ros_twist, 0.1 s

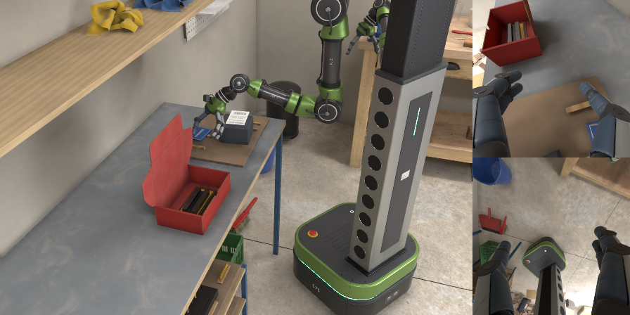R 483 -463 124, 4 -3 -100, -51 -86 0, 126, tips 0 -75 146, 12 74 147, -12 74 147. L 315 596 107, -34 71 -62, 94 29 -18, 91, tips 0 55 145, 12 -53 147, -12 -53 147. Base. Camera -1025 1384 1026, 68 -48 -55, -58 -81 -2

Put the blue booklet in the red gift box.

right_twist: {linear: {x: 0.000, y: 0.000, z: 0.000}, angular: {x: 0.00, y: 0.00, z: 0.00}}
right_gripper: {position: 0.126}
right_thumb: {thumb_x: 0.000, thumb_y: 0.000, thumb_z: 0.000}
right_index: {index_x: 0.000, index_y: 0.000, index_z: 0.000}
right_middle: {middle_x: 0.000, middle_y: 0.000, middle_z: 0.000}
left_twist: {linear: {x: 0.239, y: -0.105, z: -0.038}, angular: {x: 0.01, y: -0.06, z: -0.06}}
left_gripper: {position: 0.091}
left_thumb: {thumb_x: 0.000, thumb_y: 0.000, thumb_z: 0.000}
left_index: {index_x: 0.000, index_y: 0.000, index_z: 0.000}
left_middle: {middle_x: 0.000, middle_y: 0.000, middle_z: 0.000}
cmd_vel: {linear: {x: 0.000, y: 0.000}, angular: {z: 0.00}}
